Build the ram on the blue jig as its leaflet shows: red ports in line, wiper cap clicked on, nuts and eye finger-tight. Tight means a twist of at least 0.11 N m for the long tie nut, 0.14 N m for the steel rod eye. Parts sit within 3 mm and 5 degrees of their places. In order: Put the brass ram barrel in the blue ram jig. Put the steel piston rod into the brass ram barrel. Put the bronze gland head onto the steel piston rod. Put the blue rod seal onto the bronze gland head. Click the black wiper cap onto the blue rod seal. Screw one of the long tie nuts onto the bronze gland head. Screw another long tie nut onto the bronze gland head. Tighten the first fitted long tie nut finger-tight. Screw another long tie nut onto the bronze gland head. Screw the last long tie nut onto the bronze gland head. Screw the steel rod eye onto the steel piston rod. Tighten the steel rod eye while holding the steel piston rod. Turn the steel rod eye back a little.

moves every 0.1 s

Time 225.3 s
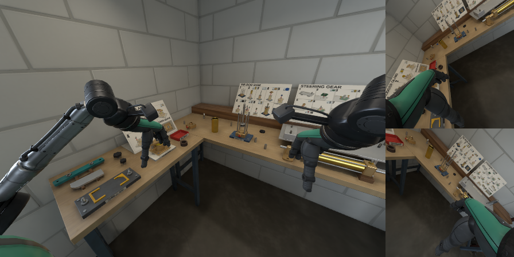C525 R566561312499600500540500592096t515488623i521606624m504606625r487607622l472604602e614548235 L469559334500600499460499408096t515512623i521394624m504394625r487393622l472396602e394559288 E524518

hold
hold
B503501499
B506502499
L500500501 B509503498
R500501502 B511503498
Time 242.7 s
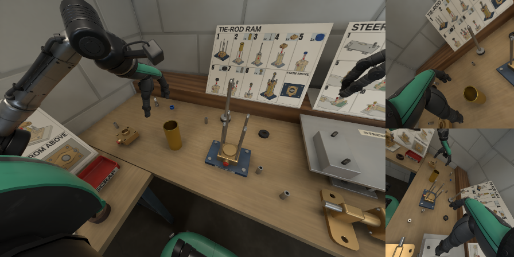C544 R580532292500600500428500569096t515488623i524605624m506606625r490540566l478539560e623528210 L470555333491600501469498405086t515504624i524404625m506402625r490460566l478461560e393545291 E524536

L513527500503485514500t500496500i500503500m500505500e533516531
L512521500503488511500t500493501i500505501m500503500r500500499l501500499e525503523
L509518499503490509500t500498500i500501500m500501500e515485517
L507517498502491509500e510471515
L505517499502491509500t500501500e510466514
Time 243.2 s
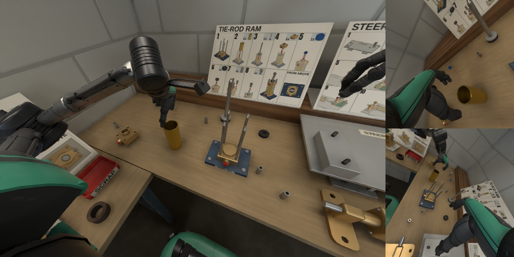C544 R580532292500600500428500569096t515488623i524605624m506606625r490540566l478539560e623528210 L475566333471596502490499401076t515498625i524408626m506408625r490460566l479461559e405543303 E524536

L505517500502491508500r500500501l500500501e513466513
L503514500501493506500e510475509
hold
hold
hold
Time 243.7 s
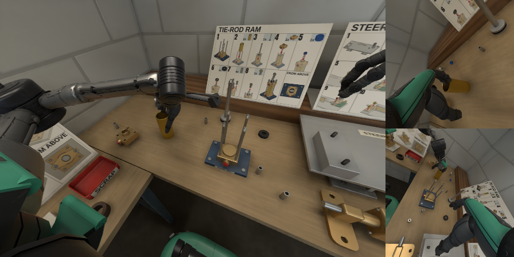C544 R580532292500600500428500569096t515488623i524605624m506606625r490540566l478539560e623528210 L476571333463593501500500400076t515498625i524407625m506408625r490460566l479461560e408533307 E524536

L500499500
L499494502
L496488506
L489486516
L482489527
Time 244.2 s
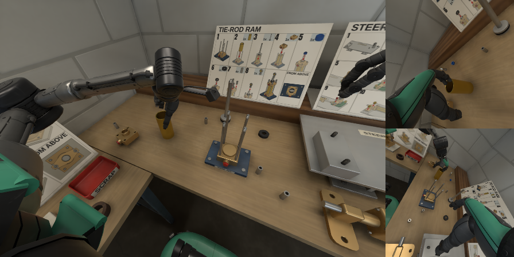C544 R580532292500600500428500569096t515488623i524605624m506606625r490540566l478539560e623528210 L474567336463593500499500400076t515498625i524407625m506408625r490460566l479461560e407532306 E524536

L478497533
R500500500 L479505532
L485511522
L492513512
L498509504
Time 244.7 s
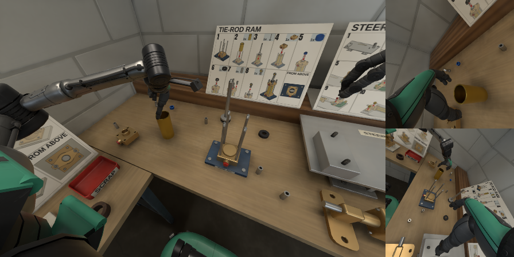C544 R580532292500600500428500569096t515488623i524605624m506606625r490540566l478539560e623528210 L466570349463593500500500400076t515498625i524407625m506408625r490460566l479461560e401533301 E524536

hold
L500500499
hold
hold
L500504500
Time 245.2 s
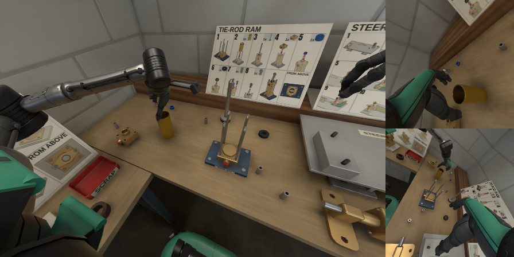C544 R580532292500600500428500569096t515488623i524605624m506606625r490540566l478539560e623528210 L466571349463593500499500400076t515498625i524407625m506408625r490460566l479461560e401533301 E524536

L501509499e500499500
L501514499
L500514500
L499514500
L500512500
